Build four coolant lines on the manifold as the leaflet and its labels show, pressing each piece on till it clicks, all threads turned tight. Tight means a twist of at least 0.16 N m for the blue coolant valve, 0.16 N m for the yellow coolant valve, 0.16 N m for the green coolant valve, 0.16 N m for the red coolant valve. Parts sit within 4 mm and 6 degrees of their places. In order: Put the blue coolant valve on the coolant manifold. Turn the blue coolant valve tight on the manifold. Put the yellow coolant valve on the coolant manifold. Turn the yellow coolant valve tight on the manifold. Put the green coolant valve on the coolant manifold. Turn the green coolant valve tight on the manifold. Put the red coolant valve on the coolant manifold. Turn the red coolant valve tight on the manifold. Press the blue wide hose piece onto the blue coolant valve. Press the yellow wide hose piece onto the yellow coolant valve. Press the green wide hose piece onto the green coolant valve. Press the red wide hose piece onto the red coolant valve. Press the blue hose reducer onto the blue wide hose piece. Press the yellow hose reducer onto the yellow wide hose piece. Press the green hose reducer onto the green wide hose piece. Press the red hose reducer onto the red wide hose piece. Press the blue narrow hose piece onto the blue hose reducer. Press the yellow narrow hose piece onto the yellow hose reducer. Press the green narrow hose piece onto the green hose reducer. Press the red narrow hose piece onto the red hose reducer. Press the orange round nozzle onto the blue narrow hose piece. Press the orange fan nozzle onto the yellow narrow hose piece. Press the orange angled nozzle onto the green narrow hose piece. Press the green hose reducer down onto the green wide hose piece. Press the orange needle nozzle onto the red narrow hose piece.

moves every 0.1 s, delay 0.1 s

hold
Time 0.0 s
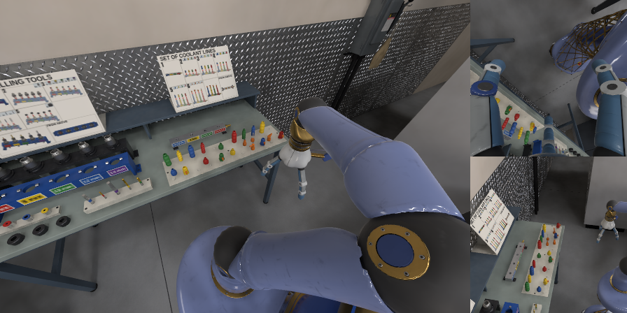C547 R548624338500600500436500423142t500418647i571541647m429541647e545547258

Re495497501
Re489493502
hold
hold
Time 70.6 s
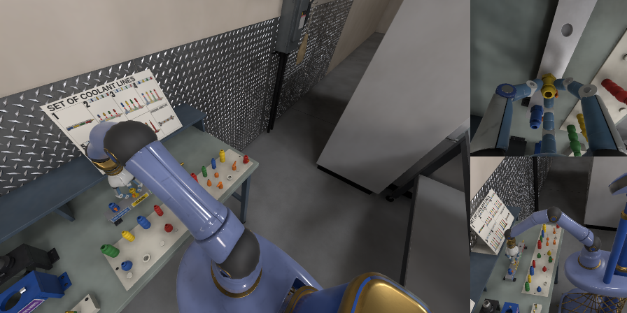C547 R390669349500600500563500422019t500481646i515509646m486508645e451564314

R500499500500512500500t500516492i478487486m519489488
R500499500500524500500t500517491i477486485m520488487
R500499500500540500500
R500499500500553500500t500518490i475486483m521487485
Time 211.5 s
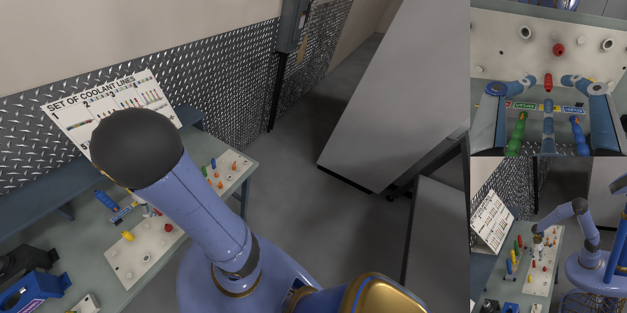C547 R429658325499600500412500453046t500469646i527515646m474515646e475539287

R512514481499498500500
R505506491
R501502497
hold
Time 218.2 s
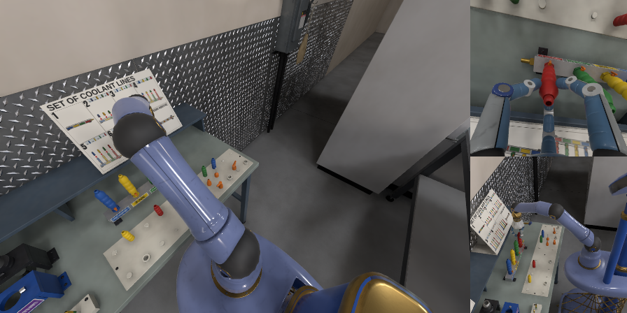C547 R419647385501600500414501449028t500478645i520511645m481511645e456561316

R500493500t500492501i506504501m493504501
R500484500t500497501i503502501m497501501
R501470500m499500501
R504462501
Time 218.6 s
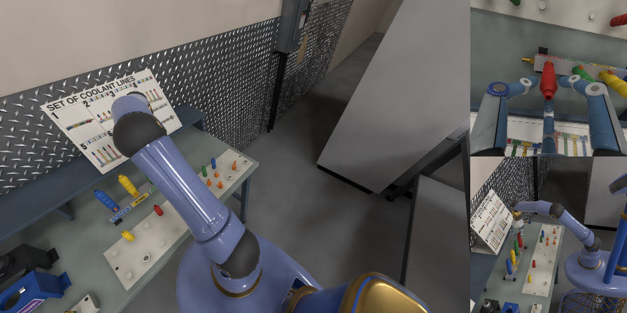C547 R419643384501600500414501449040t500472646i524514646m476514646e457560316

R522471504500501500500
R540487508499502500500t500497500i503502500m497502500
R552507511499503500500
R554520512500504500500t500500501i500500501m500500501e515492503
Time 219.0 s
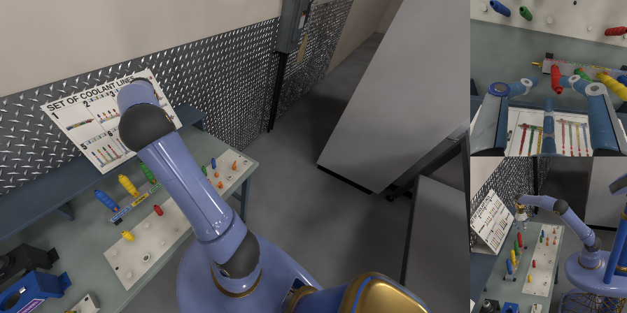C547 R430634387501600500413501451041t500472646i525514646m475514646e462555315

R554526510500505500500t500502500i498499500m501499500e512495505
R553527510500505500500t500502500
R553527511500505500500i499499500
R552527511500505500500
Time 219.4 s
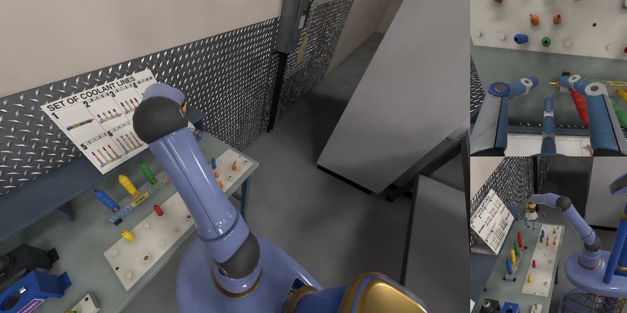C547 R452645392500600500410500457040t500472647i524514646m476514646e469553317

R548524509500505500500
R543521508501505500500
R531515506
R519510504500502500500
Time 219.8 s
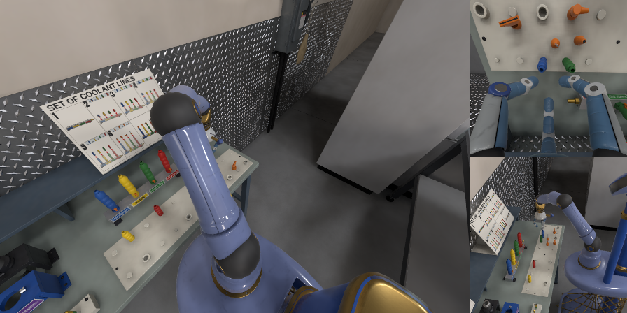C547 R471654395499600500407500463039t500472647i524514647m476514646e474553323

R509505502
hold
hold
hold
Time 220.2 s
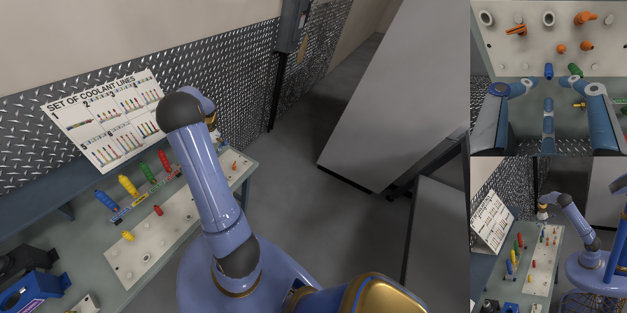C547 R475656396499600500407499464039t500472647i524514647m476514646e476554325

hold
R501507499
R501515499500500499500t500503500i497499500m502499500
R500525499t500503499i496498499m503498499
R499530500t500511496i486492494m513492495
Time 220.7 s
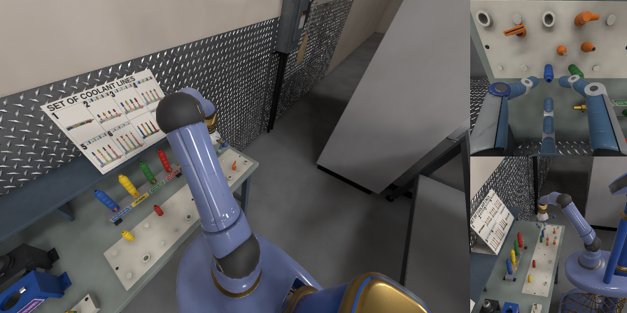C547 R475659396500600500407500464038t500473647i523513647m476514646e475555326

R500527500501500500500t500504500i497498500m503498500e493511509
R500519500t500507501i495497501m505497501
R500509499t500500502i501500503m500501503
Rt500503501i498499501m502499501
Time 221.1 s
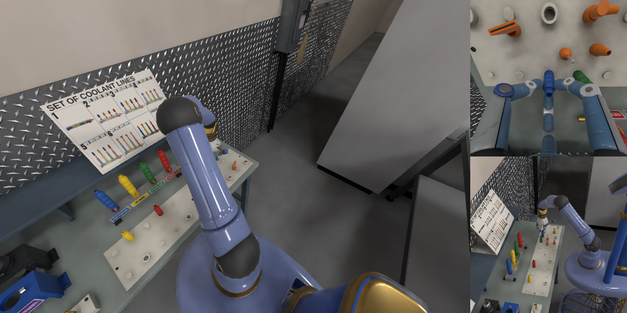C547 R475670396501600500407501464023t500480646i516510646m482510645e473559330

Ri498499499
Rt500510495i487493493m513493493
Rt500517490i478488486m521488486
Rt500518490i478487485m523487485
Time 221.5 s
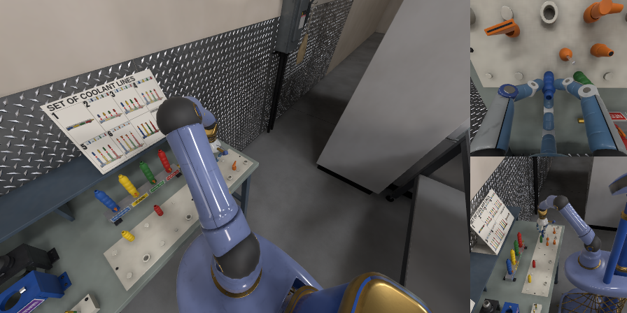C547 R475671396500600500407501465019t500483646i515509646m484509646e473560330

Ri478487485
Rt500518490i476486484m524486484
R500498500t500519490i475486483m525485483
R500492500t500519489i474486482m526485482
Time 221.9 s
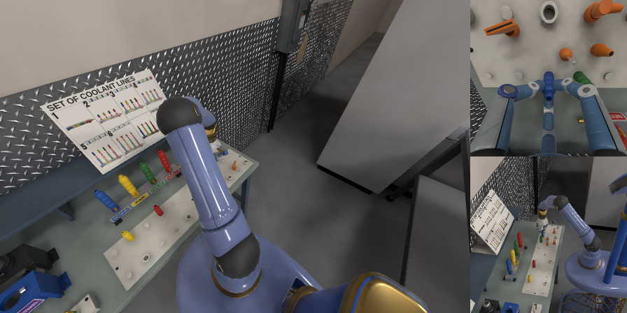C547 R475671396500600500407501464017t500484645i514508645m485509645e473560330

R500483500t500520488m527485481
R500467500i474486481
R498455498t500521488i473485481m528484480
R485453489t500522487i471484479m530483478
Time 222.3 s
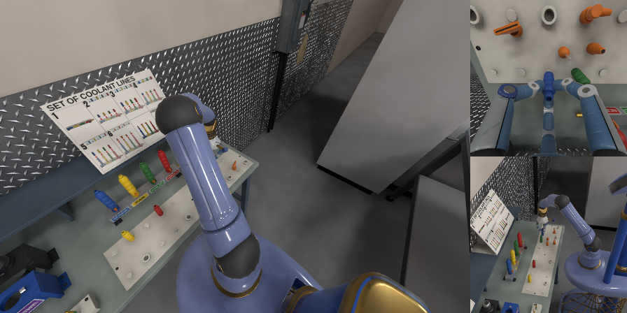C547 R475663396500600501407501464016t500485645i514508645m485509645e474556327

R468458479t500525485i468483475m532482474
R455467472
R448475467e489488469
R446480466t500524485
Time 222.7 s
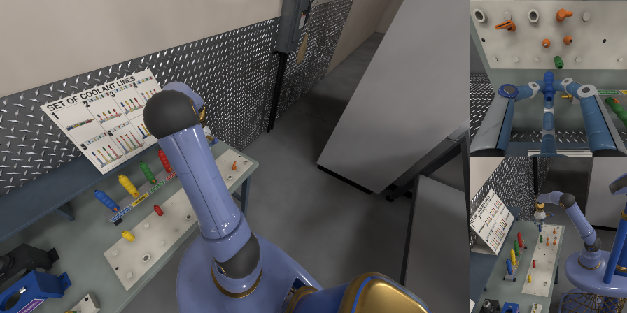C547 R464646389500600501407501465016t500485645i514508645m485509645e475548315

R445481465
R446480466
R447480466
R447481466499500500500
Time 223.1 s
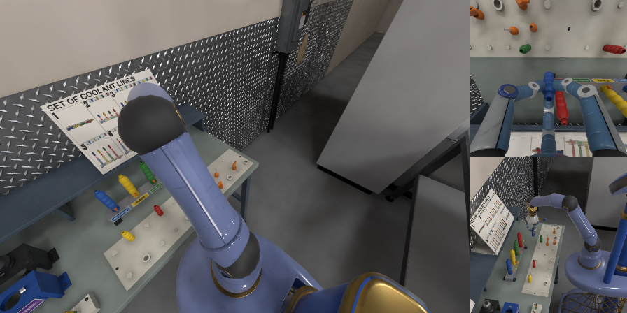C547 R441638374500600501406501465016t500485645i514508645m485509645e471545304

R447481466
R447481466e485504485
R446480465
R446481466
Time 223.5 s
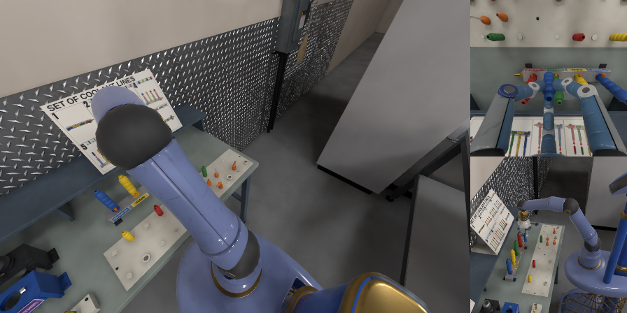C547 R419629360501600501406501465016t500485645i514508645m485509645e466545297

R447481467
R447481467
R447481467
R450482468
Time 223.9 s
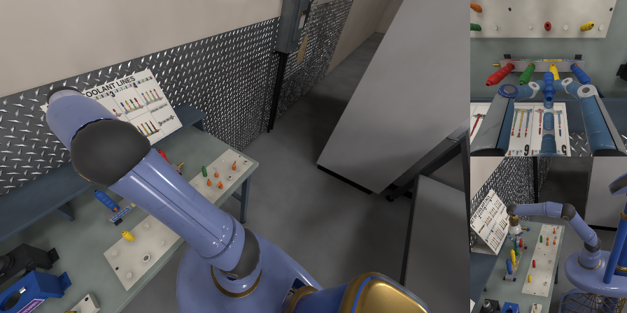C547 R397621346501600501406501465016t500485645i514508645m485509645e458549293

R456485472
R468489479
R479493487
R490496495i468484476m533482474
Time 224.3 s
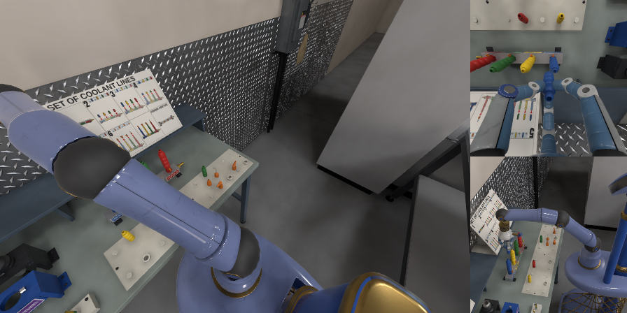C547 R379615333501600501407501465016t500485645i514508645m485509645e449557293

hold
hold
hold
R500500500
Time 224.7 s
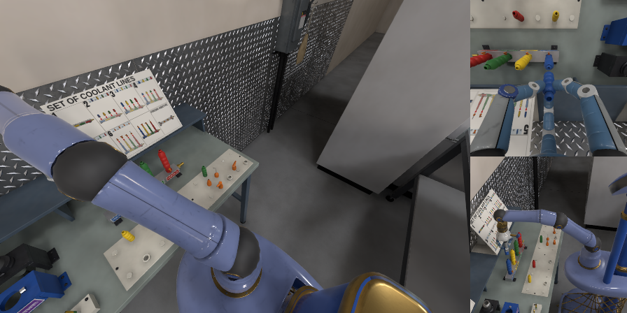C547 R376614332500600500407501464016t500485645i514508645m485509645e447558293

hold
hold
R501508500500500501500
R501517500
R501526499501500501500e500498492
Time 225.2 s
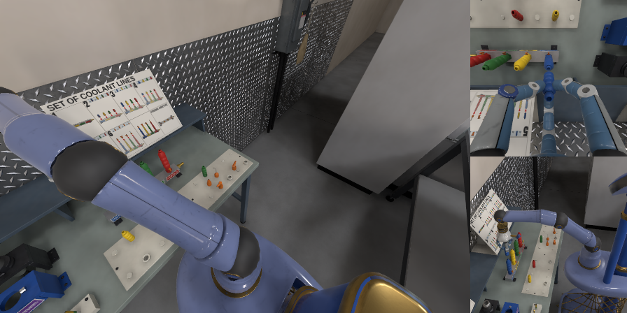C547 R376616332500600500407500464016t500485645i514508645m485509645e447558293

R500530499501500501500e499499492
R500525499i468485476e499500495
R500517501e499500498
R500513500e499501499
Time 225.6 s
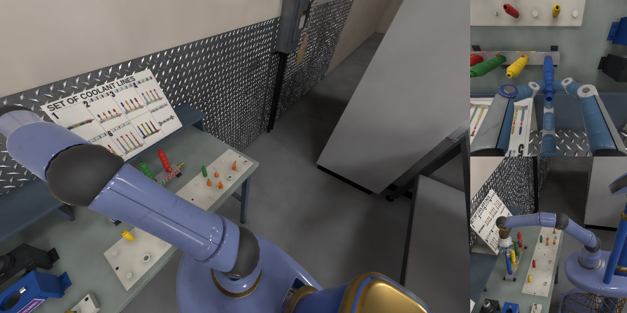C547 R376627332499600501407499464016t500485645i514508645m485509645e447558290

R500512499e499501499
R501512500e499502499
R500515500
R499515500i469482475m532481475
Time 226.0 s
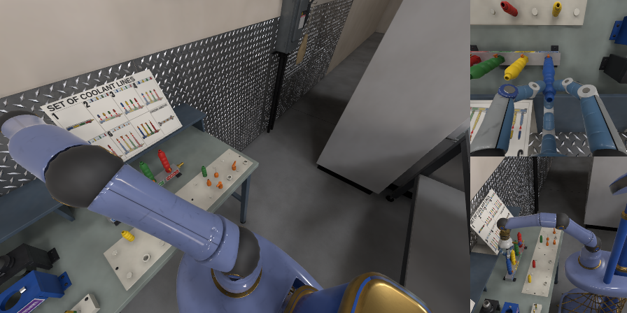C547 R376629332498600501407498464016t500486644i513508645m485509645e446558290

R499514500
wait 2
R499509500
R499504500t500518490i476486484m525485484
R499503500t500506497i491495496m510495496
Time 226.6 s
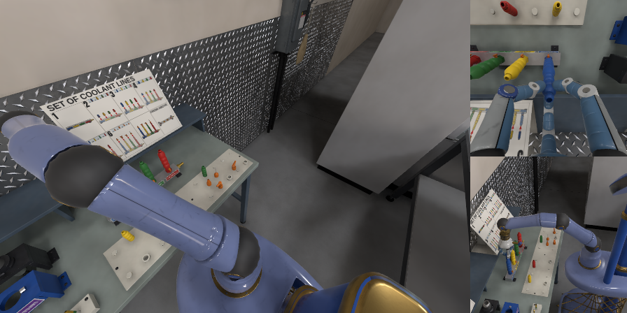C547 R376629332498600501407498464016t500486644i513508644m485509645e447557290

R499502500t500500499i499500500m500501500
R500502500t500499500i500501500m499501500
Rt500499500i501501500
Rt500499500i501501500m499501500
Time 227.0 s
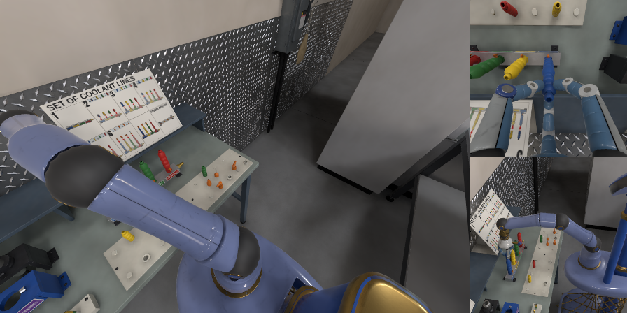C547 R376629332498600501407499464020t500483645i515509645m483510645e447558290

R500500500t500499500
R500492500t500493500i506504500m495503500
R501482499t500490502i507504501m494503501
R507469495t500492502m495503501
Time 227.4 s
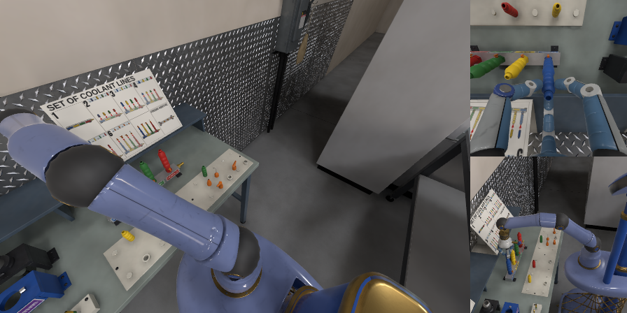C547 R376627332499600501407499464028t500479645i518511645m480512646e447558290

R515464488i504502501
R528478475
R538501464
R538525460
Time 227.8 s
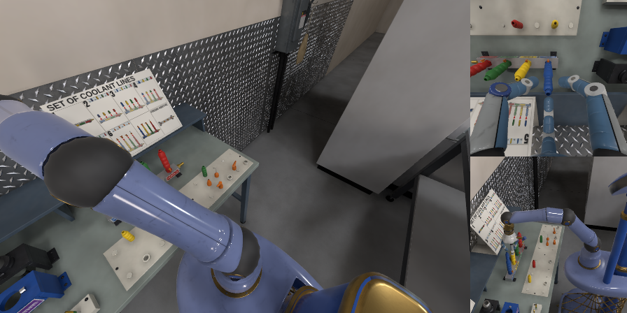C547 R384617325498600501407498465038t500473647i523513646m476514646e455551287

R531542462
R524552467499500498500e512493486
R519556471
R513556479
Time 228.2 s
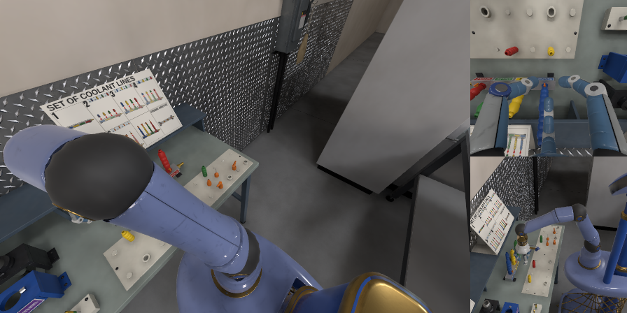C547 R397635310499600501406499465038t500473647i523513646m476514646e467543279

R508553488
R504540495
R502527498
R501512499
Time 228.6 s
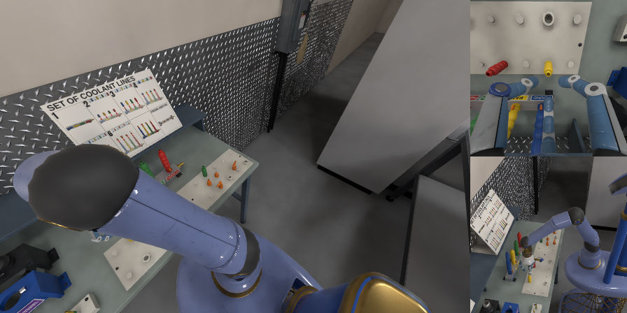C547 R400654305500600501406500465038t500473647i523513646m476514646e462545277

R500503500500501500500
hold
hold
hold
R500507500499500500500
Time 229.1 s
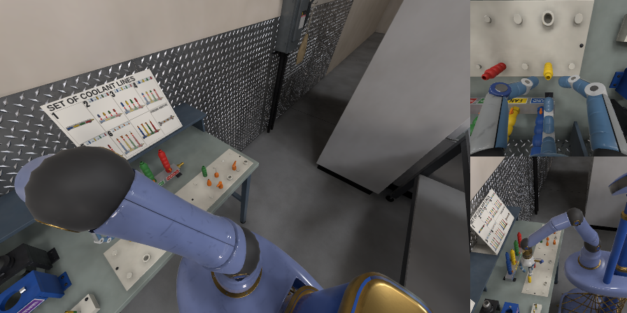C547 R400656305500600501406500465038t500473647i523513646m476514646e461546277

R501515500t500503500i498499500m502499500
R501525500t500503499i497498499m504498499
R501531500t500511496i487493495m513492495
R500528500t500504500i497499500m503498500
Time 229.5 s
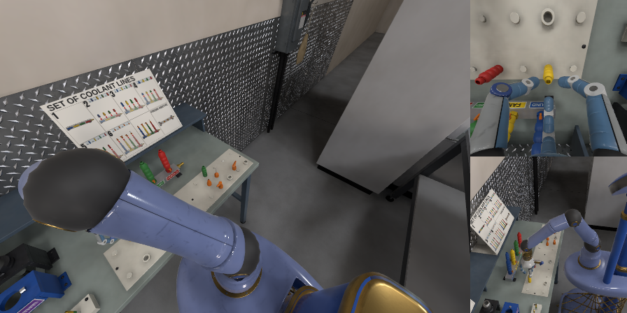C547 R400662305500600500406500465035t500475646i522513646m478513646e458548278

R500519501500500500500t500507502i495498502m505497502
R500508500t500500502i501500503m500500503
Rt500504501i498498501m503499501
R500500500t500506498i494496497m507496497
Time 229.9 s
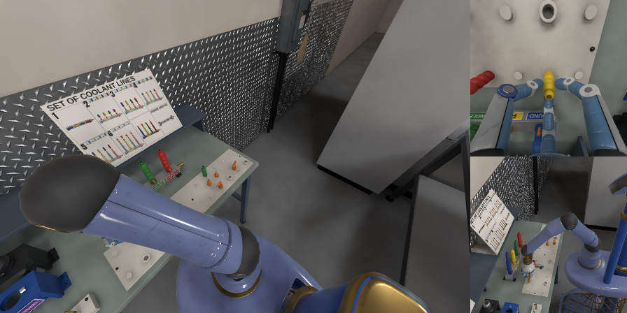C547 R400671305500600500406500465022t500482647i517510647m484509647e453552279

Rt500517492i481489488m519489488
Rt500524486i471483479m528483479
Rt500521488i474485483m524486483
Rt500519489i476486484m523487484
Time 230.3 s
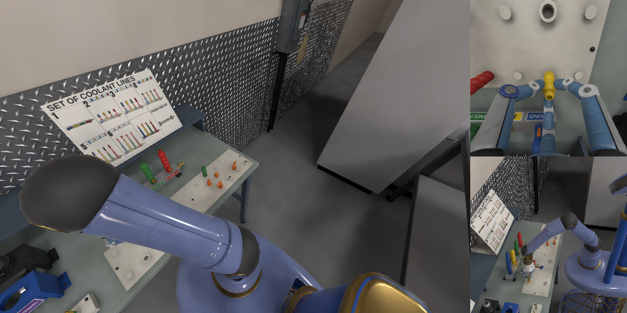C547 R400671305500600500406500465017t500484646i515509646m486508646e453552279

R500500500m522487485
R500499500t500518490
R500493500e502498496
R500485500
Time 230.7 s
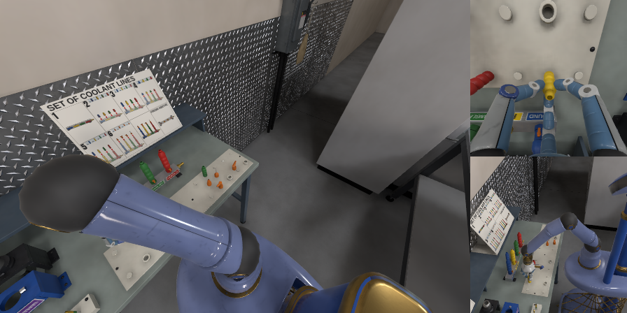C547 R400671305500600500406500465017t500485646i515509646m486508646e453551279

R500472499
R500460502
R498451510
R496449521
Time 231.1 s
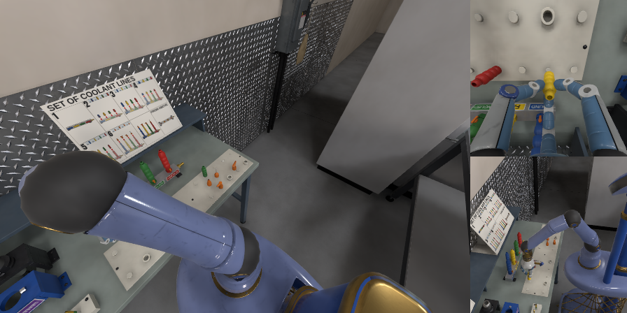C547 R400660305500600500406500465017t500485646i515509646m486508646e459547278

R493452533
R491458541
R489460547
R489462548
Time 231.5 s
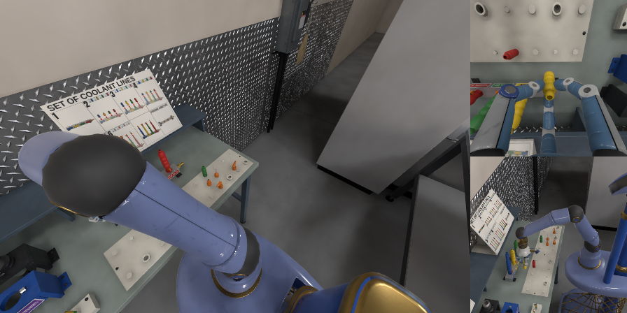C547 R397640317500600499406500465017t500485646i515509646m486508646e463545282

R489462549
R490463548e483514520
R491466544
R491470538
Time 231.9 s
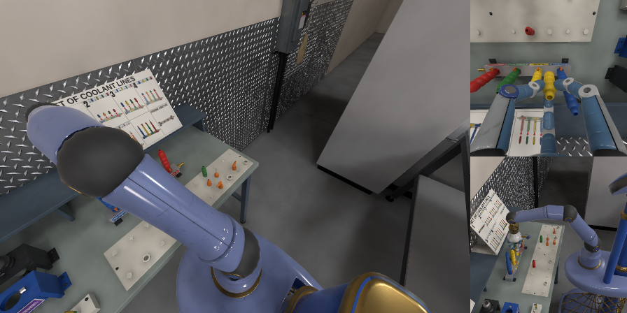C547 R393624337500600499406500465017t500485646i515509646m486508646e458549290

R494479529
R496487519m523488485
R498494509
hold
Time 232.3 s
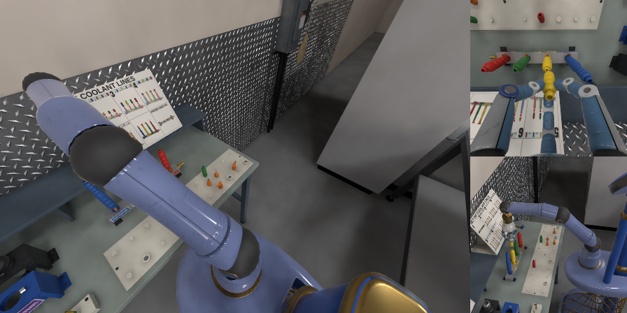C547 R390614349500600499406500465017t500485646i515509646m486508646e453554298

hold
hold
hold
R500508501
R500517502
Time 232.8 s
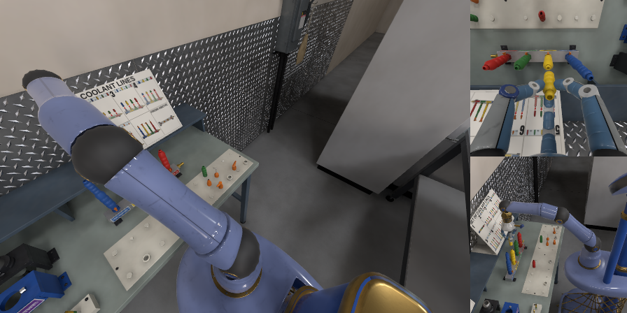C547 R390614349500600500406500465017t500485646i515509646m487508646e453555298

R500526501
R501530501
R501524500
R500517500
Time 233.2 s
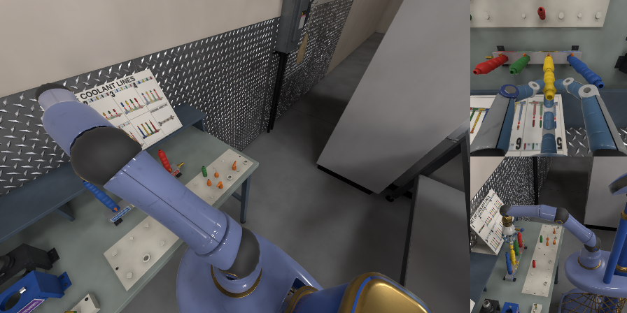C547 R390624350500600499406500465017t500485646i515509646m487508646e452555298

R500512500
R500512500
R500512500
R500515500t501519489i475485483
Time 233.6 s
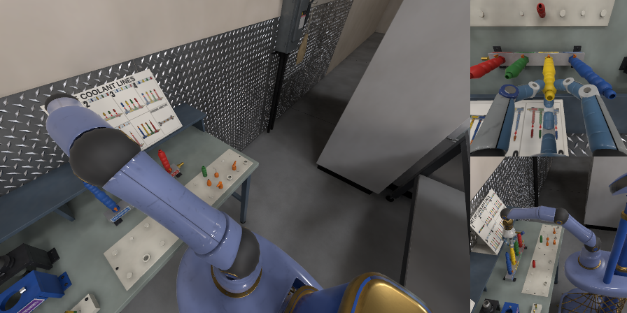C547 R390629350500600500406500465016t500485646i515509645m487508645e451556298

R499515501499500499500t500521488i474484482m525485482
Rt500522487i472483480m527484480
Rt500524485i469481477m529483477
Rt500525484i468481476m530482476
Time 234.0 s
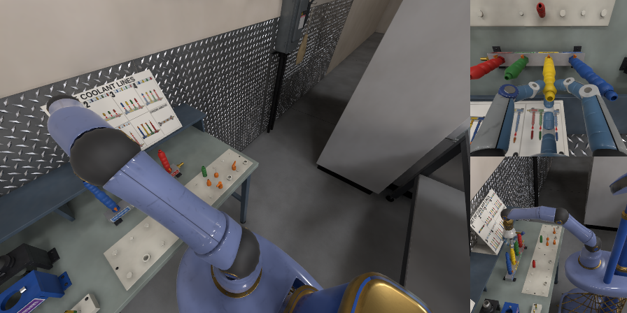C547 R389630351500600499406499465016t500485645i515510645m487508644e451556299

hold
R500509500m530482476
R500504500t500520489i475484483m524486483
R500503500t500507497i490494496m509495496
R500502500t500499500i500500501m500500501
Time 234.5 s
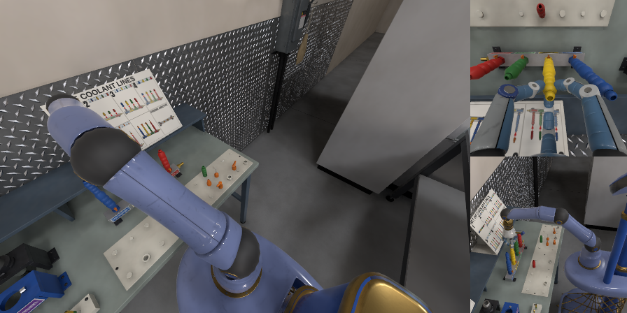C547 R390629350500600499406500465016t500485645i515510645m487508644e451556299

R500502500i500501500m499500500
Rt500499499i501501499m499501499
R500502500t500499499i501501499m499501499
R500500500
R500492500t500492501i506503501m493504501
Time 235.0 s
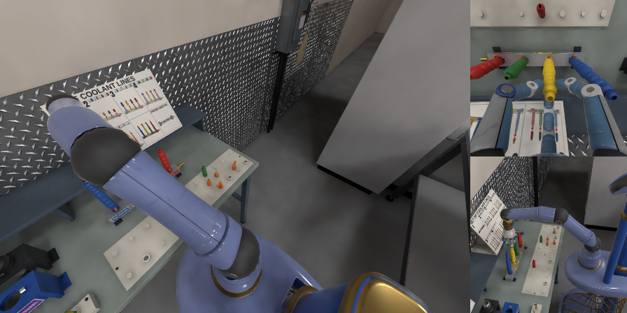C547 R390630350500600499406500465021t500483645i517511645m485509645e451556298

R502483501t500491501i507503501m493504501
R510475504t500493501i505502501m493504501
R521473509t500497501i502500501m496502501
R536491516e518486498
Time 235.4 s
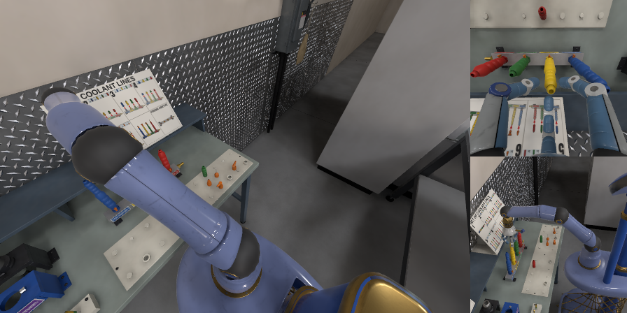C547 R392624351500600499406500465036t500474646i523514646m478513646e453554299

R549513522t500499501
R554527524
R555530524
R554530524
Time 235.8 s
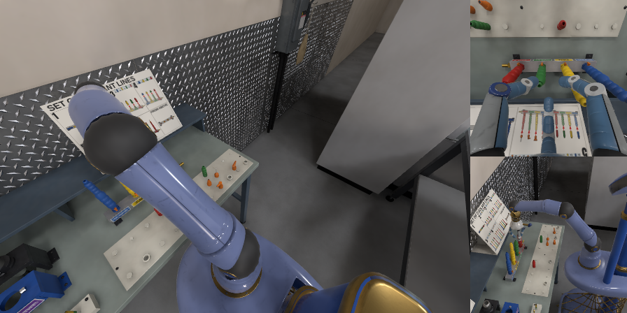C547 R410626359500600499406500465038t500473647i524514647m477514646e462549299

R555530524
R554529524501500500500
R554530524
R554530524e506503515
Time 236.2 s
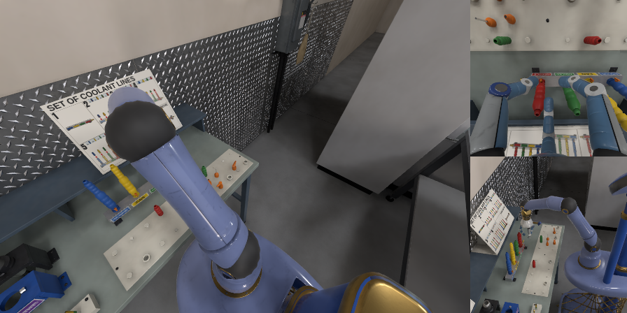C547 R432639369500600499406499465038t500473647i523514647m477514646e468546303

R554530524
R551527522
R545524520501500500500
R533518515
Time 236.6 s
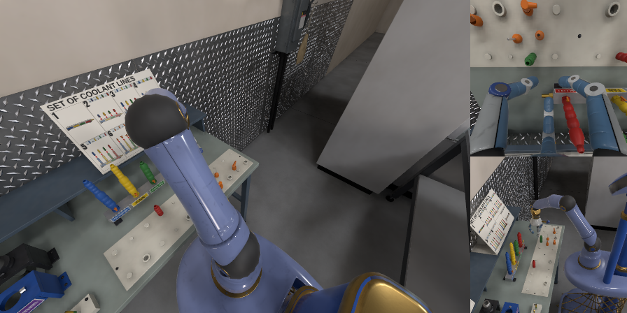C547 R454651379500600499406499465038t500473647i523514647m477514646e471548311

R521512509
R510505504
hold
hold
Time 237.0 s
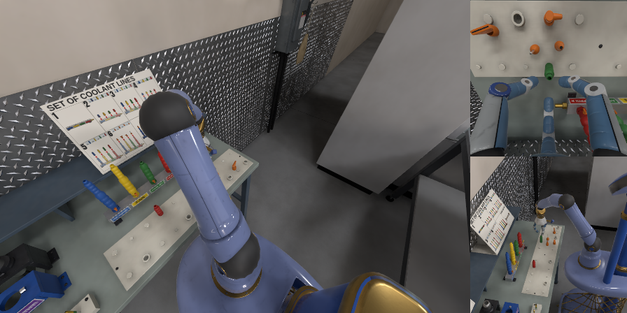C547 R464657384500600500406499465039t500473647i524514647m477514646e473550316

R500500500
hold
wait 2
R499506499
R499515498t500503500i498499500m502499500
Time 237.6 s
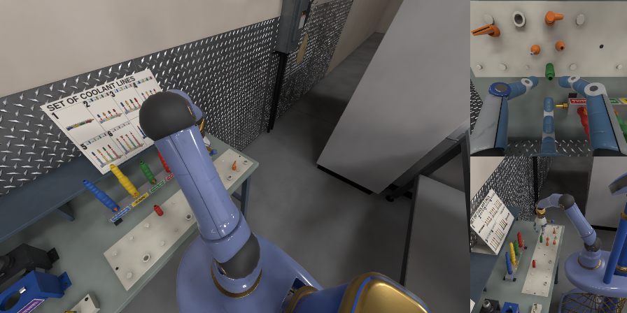C547 R465657384500600500406500465039t500473647i524514647m477514646e473549316

R499525498t500504499i496498499m503498499
R499531499t500511496i487492494m513493495
R499527500t500504500i497498500m503498500
R500519499t500507501i495497502m504497502
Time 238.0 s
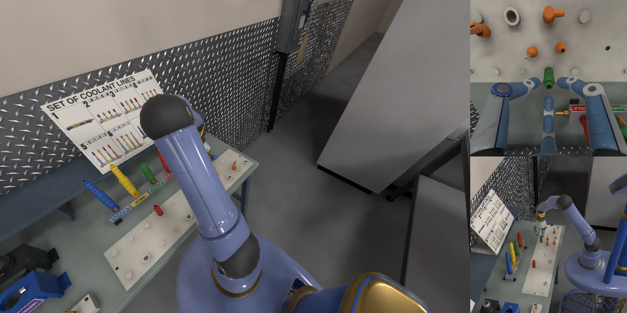C547 R464666383500600500406500465028t500478645i519511645m481511645e471553320

R500508499t500500502i501501503m499500503
Rt500503501i497499501m502499501
Rt500505498i493496497m507496497
Rt500516492i480489488m520489488
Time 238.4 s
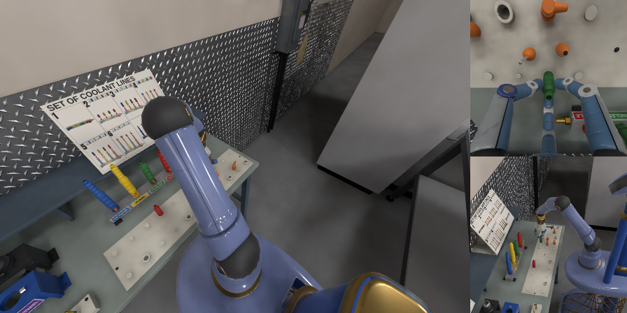C547 R464671383500600500406500465022t500482647i516509647m483509647e470555322

Rt500524485i470483477m530483477
R500500500t500522487i472484479m528484479
Rm527485480
Rt500522487i471484479m529484479
